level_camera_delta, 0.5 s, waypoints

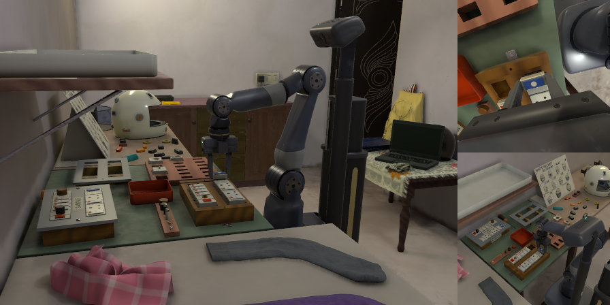R -25 405 1325, 1 100 0, 96 -1 28, 47. Base. Camera 462, 0 25 97, 100 -1 0

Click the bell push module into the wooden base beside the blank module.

R501509500500500500491 B500500500
